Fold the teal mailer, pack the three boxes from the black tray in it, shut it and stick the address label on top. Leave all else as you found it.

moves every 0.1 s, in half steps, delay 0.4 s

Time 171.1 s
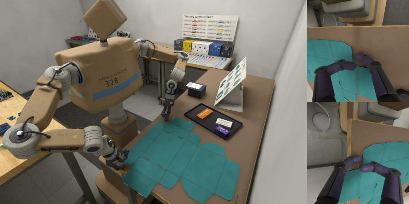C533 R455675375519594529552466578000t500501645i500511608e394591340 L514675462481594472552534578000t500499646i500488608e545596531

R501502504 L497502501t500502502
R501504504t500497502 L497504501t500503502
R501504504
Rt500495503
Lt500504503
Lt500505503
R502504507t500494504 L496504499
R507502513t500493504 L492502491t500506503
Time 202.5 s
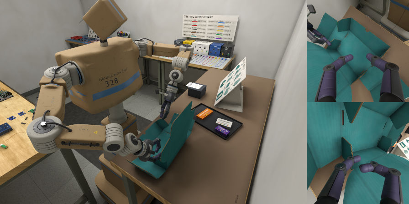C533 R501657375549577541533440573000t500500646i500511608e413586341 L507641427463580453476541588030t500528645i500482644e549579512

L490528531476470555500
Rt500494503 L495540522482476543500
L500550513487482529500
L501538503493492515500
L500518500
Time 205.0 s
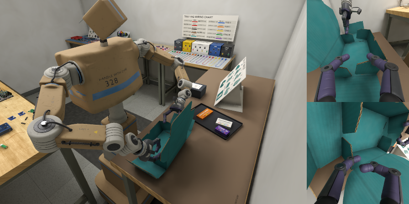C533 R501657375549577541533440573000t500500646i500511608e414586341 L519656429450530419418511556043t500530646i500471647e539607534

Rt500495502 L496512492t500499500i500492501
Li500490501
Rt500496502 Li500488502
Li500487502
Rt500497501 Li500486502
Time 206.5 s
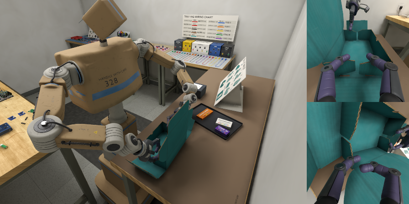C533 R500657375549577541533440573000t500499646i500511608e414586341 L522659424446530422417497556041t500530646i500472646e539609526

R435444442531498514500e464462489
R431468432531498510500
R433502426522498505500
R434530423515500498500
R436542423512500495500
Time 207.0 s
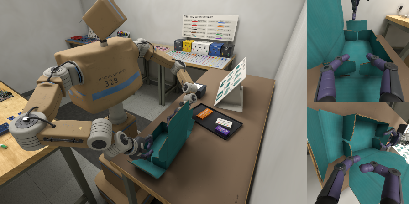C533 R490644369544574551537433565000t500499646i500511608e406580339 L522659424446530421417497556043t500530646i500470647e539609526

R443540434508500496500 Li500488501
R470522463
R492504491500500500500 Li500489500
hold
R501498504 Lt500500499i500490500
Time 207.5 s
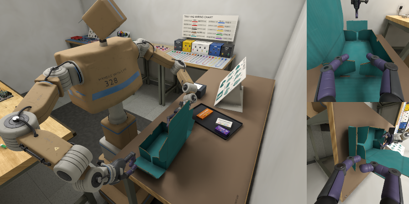C533 R473647350543565563537424553000t500500646i500511608e399578338 L522659424446530421417497556045t500530646i500469647e539608526

hold
hold
R503498503 Lt500499501
hold
Li500489501
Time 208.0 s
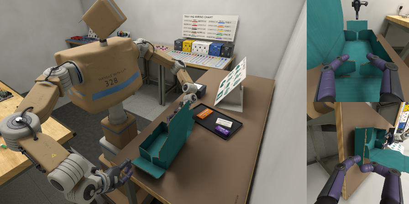C533 R470649347544564563536423553000t500500646i500511608e400579338 L522659424446530421417497556044t500530646i500470647e539608526

hold
Li500490501
hold
Rt500493503i500502508
Rt500471507i500515527 Lt500499499
Rt500447505i500541538
Rt500439497i500556527
Rt500455493i500542511
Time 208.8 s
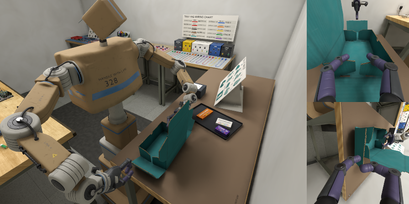C533 R471649347543564563536423553000t500500646i500511608e400579338 L522659424446530421417497556044t500530646i500470647e539608526

Ri500525499 Lt500499500
hold
hold
R499504502503498499500t500503499i500497500
R499508502t500512499i500488500
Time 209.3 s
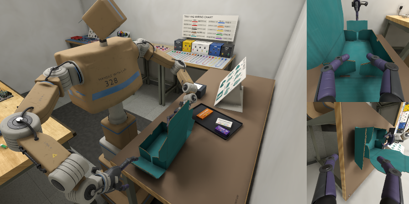C533 R471649347543564563536423553114t500433649i500564648e400579338 L522659424446530421417497556043t500530646i500471647e539608526

R500512500i500488500
R499510502501500498500t500510500i500489500 Li500490500
R497510501503500499500t500507500i500489500
R497510501503500499500t500506500i500489500 Lt500499501
R500512500503500499500t500506500i500489500 Li500489501
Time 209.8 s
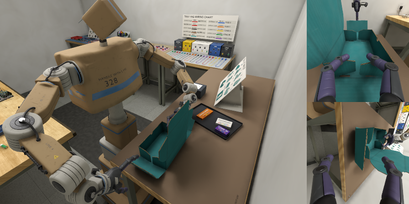C533 R471650347543563564535423552120t500431646i500568647e402579338 L522659424446530421417497556043t500530646i500471647e539608526

R500512500t500507500i500489500
R500510500503500499500t500507500i500489500
R497510501t500508500i500488500
R497510501503500499500t500508500i500489500
R498510499t500508500i500495500 Lt500499499
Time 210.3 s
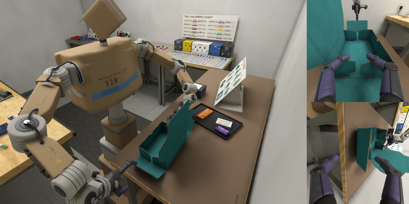C533 R470654347544562565535421551089t500444646i500550647e403582338 L522659424446530421417497556043t500530647i500471646e539608526

R500510500501500498500t500508500i500496500
R499512502503500499500t500510500
R501520504503500497500t500503500i500492499
R504526508503500497500t500512498i500479495
R512522516t500504499i500495499 Li500489502
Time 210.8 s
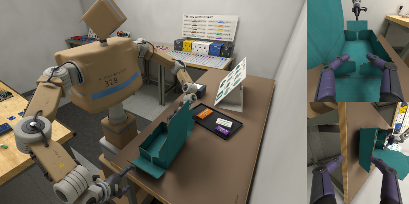C533 R470657346545560567534420549061t500457646i500535647e406584339 L522659424446530421417497556043t500530647i500471646e539608526

R517514526t500501500i500507501
R521502534503500497500
R521490534508500496500t500499501 Li500489501
R521480534508500494500
R521476534508500494500
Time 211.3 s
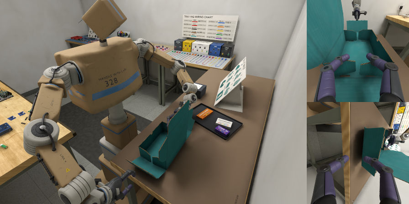C533 R471663347546557568532418548034t500470645i500520644e409588341 L522659424446530421417497556043t500530646i500471647e539608526

R521474538
R525474541500500500500
R527474542494500505500 Li500490500
R527478542489500507500 Lt500500501
R528482544489500507500
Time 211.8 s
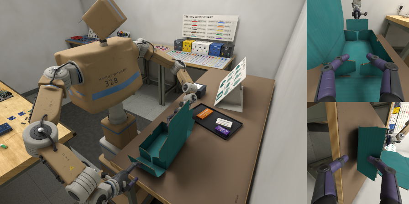C533 R477660356548551571529414543047t500468646i500532646e406591341 L522659424446530421417497556043t500530646i500470647e539608526

R529488547492500506500
R531494548492500504500i500502501 Lt500499499
R529498547492500506500 Lt500499499
R526500544484500510500
R525502541474500517500i500501500
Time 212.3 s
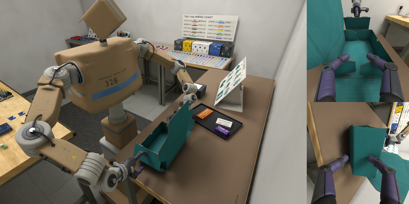C533 R483656365545557568532418547047t500468646i500531646e404590340 L522659424446530421417497556043t500531647i500471647e539608526

R523504534466500521500e546474506
R519506531466500523500e558470510
R516508528466500523500 Li500489501
R514510523466500523500i500499500
R509514518466500523500i500498500
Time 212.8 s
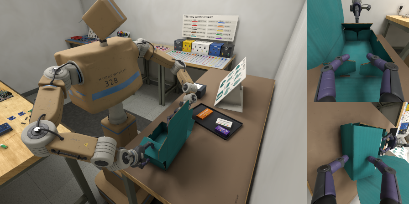C533 R490656376540568561538427557048t500468646i500533647e410589341 L522659424446530421417497556043t500530646i500471647e539608526

R506520514468500521500 Li500488500
R505530512471500520500i500498500
R504534508476500516500
R503524505i500498500 Li500488501
R499510504495500503500
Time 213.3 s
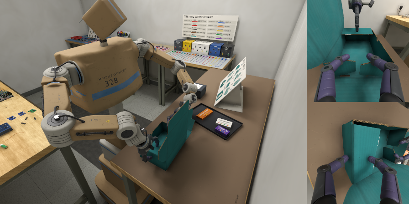C533 R494660382523591534551459576049t500468646i500533647e429582347 L522659424446530421417497556043t500530646i500471647e539608526

hold
hold
Rt500501499
Rt500505499i500493499
R498500499t500507498i500491498 Li500487502
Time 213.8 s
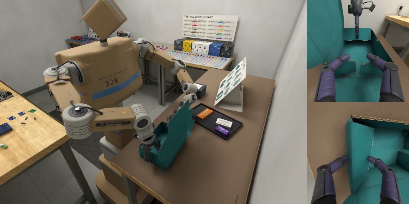C533 R495665383515596522554474580048t500467646i500532647e436582352 L522659424446530421417497556043t500530646i500471646e539608526

R497502497499500502500t500507499
R495502494t500507499i500493499
R495502494497498501500t500508499i500493499 Lt500499501
R495502494t500508499i500491499 Li500489501
R495500496497500501500t500508499i500488498
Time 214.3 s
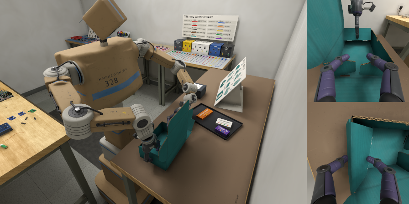C533 R494666382515597522554474580043t500469646i500529646e436582352 L522659424446530421417497556044t500530646i500470647e539608526

R495500494497502501500t500508498i500485496 Lt500499500
R495500494497500501500t500509498i500484496 Li500490500
R495500494497500501500t500509498i500485496 Lt500499499
R495498496495500503500t500509498i500486496
R495498496t500510497i500485495
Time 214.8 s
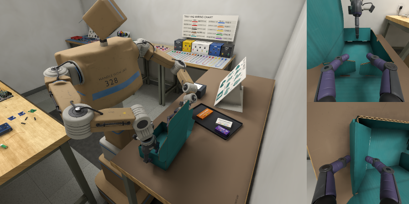C533 R493666381513597520554476581032t500476645i500525646e436582352 L522659424446530421417497556044t500530647i500470647e539608526

R495498494497500503500t500510497i500483494
R495498494494500505500t500510497i500481493
R495498496489500507500t500510497i500479492
R496498499484500510500t500511496i500477491
R496500499482500511500t500512495i500476490e542482532
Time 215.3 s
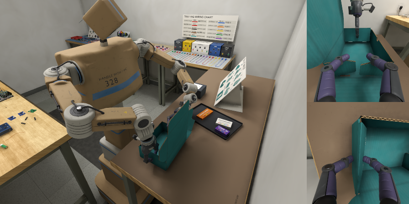C533 R493667380512598517554479581019t500482644i500519645e437582352 L522659424446530421417497556043t500530646i500471647e539608526

R496506499484500510500t500512495i500475489
R496512499489500507500t500514495i500475489e526488523
R496518499492500506500t500514494i500475489
R496520499t500514494i500476489
R497518501497500501500i500477489
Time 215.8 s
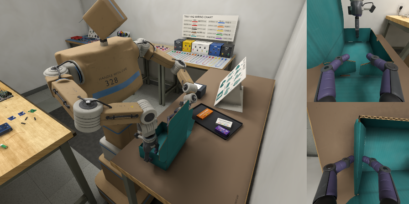C533 R493667380504600507555492583015t500485644i500516645e442580356 L522659424446530421417497556043t500530646i500471647e539608526

R497516501
Rt500514494i500478489 Lt500501500
Rt500515494i500477489
Rt500516493i500476488
hold
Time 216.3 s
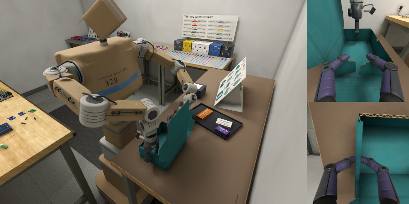C533 R492669379501600501556498583005t500488642i500510642e446578360 L522659424446530421417497556043t500530646i500470647e539608526

Ri500475487 L499508502
L491490495
L480472483506498500500t500499500
L466472454506500494500e508488473
L451486428511500487500i500504499
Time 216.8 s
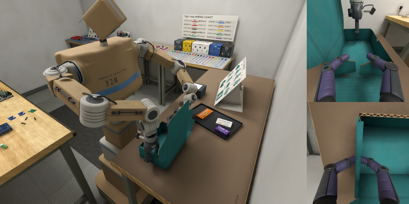C533 R492669379501600501556498583004t500489642i500509642e447578360 L522659424446530421417497556044t500530646i500470647e539608526

L447506414511500485500i500509499
L445518414511500487500
L448532419509500490500t500501500i500505500
L450542426509500492500
L453546431508500494500
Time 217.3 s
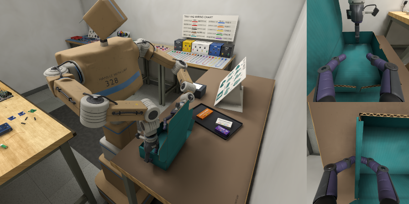C533 R492669379501600501555498583003t500489642i500509642e446578360 L515656413448538423417498555050t500530646i500463647e540607521

L455542436506498495500
L459538443503498497500
L464534453
L473526464
L481520473
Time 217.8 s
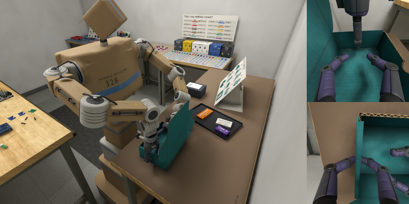C533 R492669379501600501555498583003t500489642i500509642e447578360 L502666393450547427417500556044t500530646i500470647e533610499

L490516484
L492516491
hold
L492508498t500499501
hold
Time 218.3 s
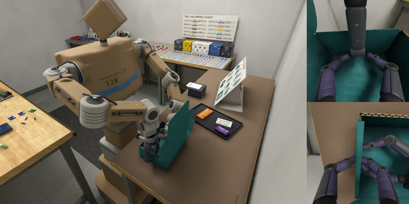C533 R492669379501600501555498583002t500489642i500509642e446578360 L495674383451548427417500555044t500530646i500470647e522613485

hold
R499508504t500508497i500488495
R499500504504500499500t500499500i500499500
R497478501516500490500t500498500i500502500
R494452498529500482500t500499500 Li500499501
R493430496529500480500
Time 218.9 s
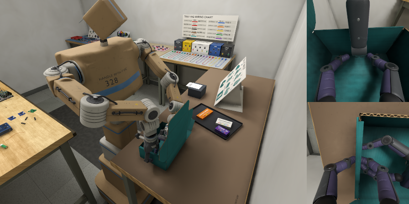C533 R492669379501600501556499583002t500489642i500508642e446578360 L496674382451547427417500556043t500530646i500471646e521613483

R495428496521498486500
R498444499509490492500
R499460502499476497500
R501476504490452499500t500498501i500504502
R501484504482430496500t500495502i500507503e533452523
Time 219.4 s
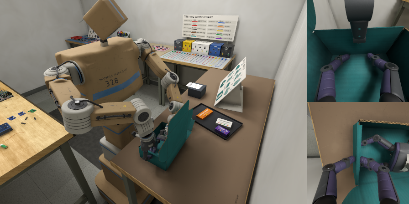C533 R492660379512598517554479581008t500485643i500510642e437576351 L496674382451547427417500556043t500531646i500471646e521613483

R501490504478418497500t500494503i500508504e538446531 Lt500499500i500498501
R499490502478422497500t500495502i500506502
R497494501486450498500i500504501
Rt500498501i500503501
R496498499500496500500 Lt500498501
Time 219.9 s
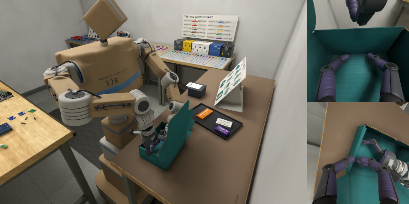C533 R493652379509599515518484597015t500483644i500515644e437568352 L495674382451547427417500556043t500530646i500471646e521613483

R498498499
hold
R498500499500496500500t500505500i500495500 Li500498501
R498500499496466501500 Lt500499500
R498500499491434501500t500505500i500495500
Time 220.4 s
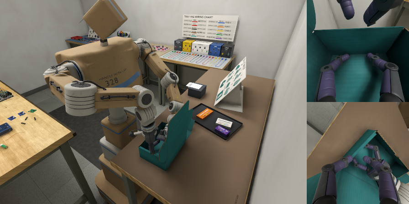C533 R493651380506599509488492599025t500478646i500521646e441563355 L495674382451547427417500555043t500530646i500471647e521613483

R498500499489416501500t500505500i500495500
R498502499489414501500t500505500i500495500
R498504499489420501500t500505500i500495500
R496508499491430501500t500505500i500495500 Lt500499500
R496516499494456500500t500505500i500495500
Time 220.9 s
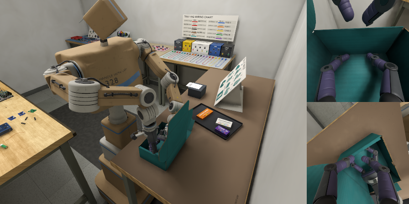C533 R493652380502600506459495591015t500484646i500516647e444561357 L495674382451547427417500556043t500530646i500471647e521613483

R496524499t500505500i500495500
R496530499t500502500i500497500
R496538499t500511495i500483492e509524505
R494538498t500519489i500470482e506520502
Rt500526483i500461472
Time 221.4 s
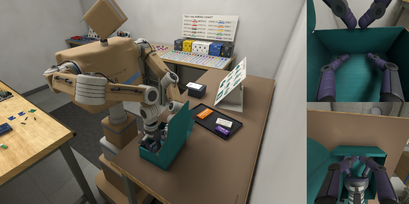C533 R493654379500600499417500555000t500492646i500509647e448559362 L495674382451547427417500555043t500530646i500471647e520613483

Ri500462473
R490528499
R490516499t500524485 Lt500501500
R490502499t500499503i500499503
R491500501
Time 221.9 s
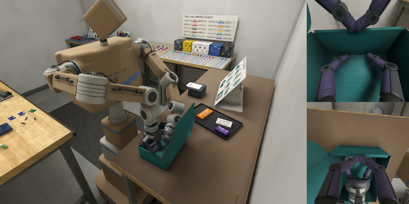C533 R494655379501600499417501555000t500496643i500506644e449560363 L495674382451547426417500555043t500529646i500470647e520613482

R492500499i500498502 Li500498501
Rt500508496i500487494
Rt500520488i500471482 Lt500499501i500497501
Rt500530480i500459468 L495504503t500502501i500494501
Ri500460469 L504482514
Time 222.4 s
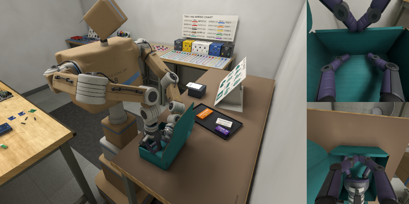C533 R493655379500600499417501555000t500494646i500507647e448559363 L495674382451547426417500555043t500531646i500471646e520613483

L516454530501498498500i500494501e549484545
Rt500527482 L529424547i500498500
L535412561i500501499
L544416575t500500499i500502499
R496500501 L549426583
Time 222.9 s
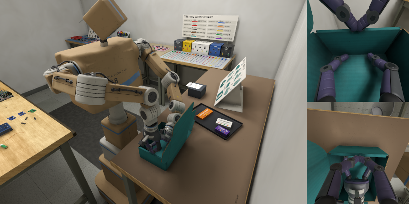C533 R493655379500600500417500555000t500496645i500506646e448559363 L497671384452548427416500555050t500532647i500466647e525612487

R498482506501500498500 L558448596502502501500i500501500e546464592
R505462516500500494500 L566466609e540460601
R522468545500500487500 L567478613
R535488568500500481500 L570478618500502500500
R538522573500500479500 L571480619
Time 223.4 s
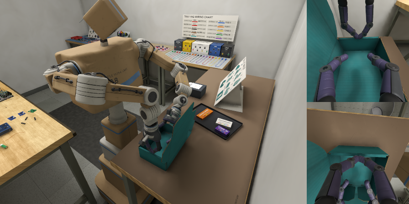C533 R493655379500600500417500555000t500496645i500506646e448559363 L508653401453548426416501554049t500532646i500467647e538606505

R531546556500500481500 L570482617503502499500
R516570530 L571490615505502497500
R505584506 L571500615510500495500
R497580495t500522486i500467477 L568516610515500492500
R495566494t500516490i500475484 L566530605518502491500e497466530
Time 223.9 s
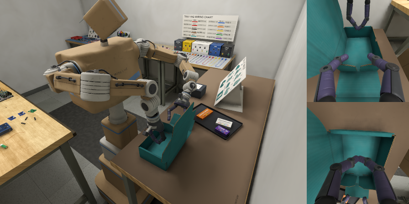C533 R501653392513599499417511555000t500496645i500506646e450558366 L526648430453549427416501554048t500532646i500468647e544597531

R495548496t500509494i500484491 L553554584518502489500e502482507
R499534497t500502498i500493497 L534574557518500489500e504502489
R496518499t500500499i500498499 L506582514513500492500
Rt500506497i500492497 L486574479
Rt500518491i500477487 L473562458
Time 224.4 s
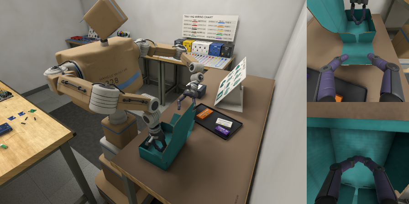C533 R503672394516599499417513555000t500495645i500506646e454572368 L544653458457560432416500554048t500532646i500468647e543588548

Rt500528483i500464475 L472546456503500499500
Rt500528482i500463473 L480524471
L489506488
Rt500527483i500462473
hold
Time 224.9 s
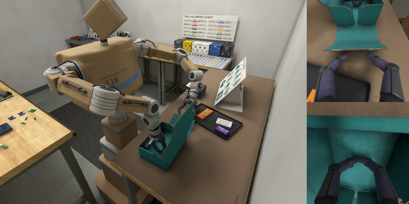C533 R503674394516599499417514555000t500495644i500505644e454574369 L543673456459566437416500555048t500532646i500468647e544595539

L497498497
Rt500528483 L490498484
L484498470500502500500
L484490470
Rt500500502i500500503 L490482480
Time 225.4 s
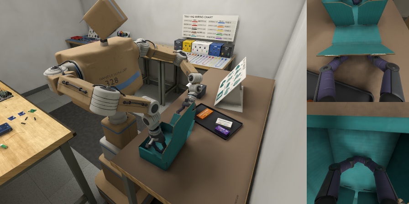C533 R503674394517599499417514555000t500495644i500505644e454574369 L542674454459567438416500555048t500532646i500468647e543596539

L490476486498500499500
Ri500499502 L491472489496500501500
Rt500509496i500490495 L492468487492500506500
Rt500520489i500475485 L488464484489500509500t500500501
Rt500529481i500463472 L487462481484500510500
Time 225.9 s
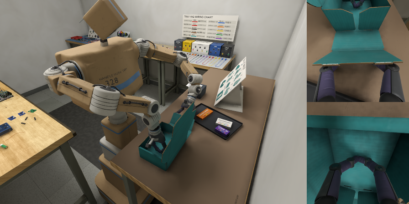C533 R503674394517599499417515555000t500494645i500505645e454574369 L539672449459567438417500555048t500532646i500468647e544597536

R494514500502500501500 L484460478484500510500
L481458475484500510500
Rt500527482 L479460474484500510500
L485474483
hold
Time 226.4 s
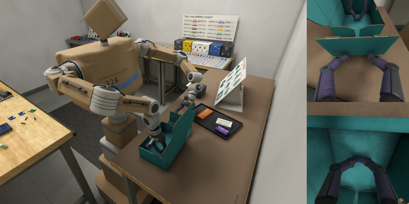C533 R503674394517599499418515555000t500495645i500505644e454574369 L537664446455558432417500556048t500533646i500468647e544596537

Ri500463473
Lt500500499
L496498499497502497500
L496500499486512483500
L497500501477524466500e506488495
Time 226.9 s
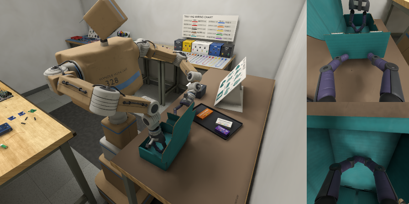C533 R503674393517598499418515555000t500495645i500505644e454574369 L534658441452550428417500556048t500532647i500468647e543597538

L497500503472532456500
L497500503471532453500
L499500502471534453500
L499498502473534452500
L499496502473534452500
L499494502473532452500i500499500
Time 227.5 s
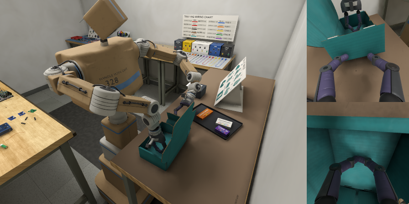C533 R503674393517599499418515555000t500495645i500505644e454574369 L534658442452550428428524565048t500532646i500468647e544596538

L500492500475532452500
L499490496475534452500
L498488493475536452500
L496486492475536452500
L490484484477534455500e509478486
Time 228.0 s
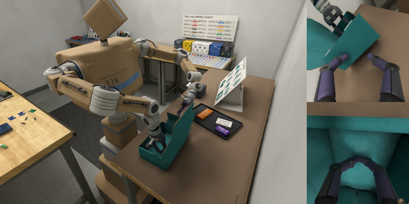C533 R503674393517598499418515555000t500495645i500505644e454574369 L535658443453552429472567569048t500532646i500468646e545592538

L482486478480530458500
L475488467490520472500
L470494461500508485500
L471496457507502492500
L468500456511500493500t500502501i500499500
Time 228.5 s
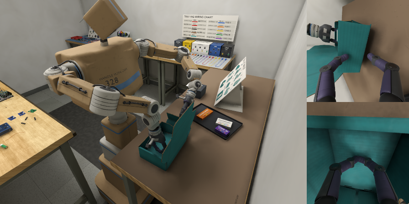C533 R503674393517598499418515555000t500495645i500505644e454574369 L535656441454556431518582555048t500532646i500469646e546588536

L466508454520500490500t500507503
L471512457528498484500t500508503
L479506468531498481500
L481506475532500479500t500500501i500501500
L481506479533500477500t500494499i500506499
